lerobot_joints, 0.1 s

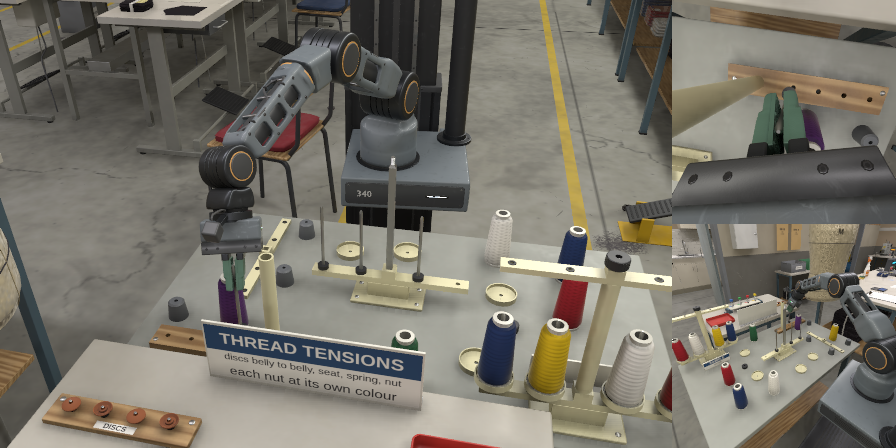R joints 23 52 60 21 48 134, 689 -219 932, 44 9 -89, 20 -98 0, 5. Torso joints 462. Camera 1496 58 1566, -84 -11 -53, -12 99 -2
{"j1.pos": 23.4, "j2.pos": 52.0, "j3.pos": 59.8, "j4.pos": 20.5, "j5.pos": 47.6, "j6.pos": 133.9, "grip.pos": 5, "t1.pos": 462.2}

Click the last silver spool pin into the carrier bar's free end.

{"j1.pos": 23.1, "j2.pos": 46.1, "j3.pos": 65.9, "j4.pos": 25.2, "j5.pos": 52.8, "j6.pos": 117.9, "grip.pos": 0, "t1.pos": 462.2}
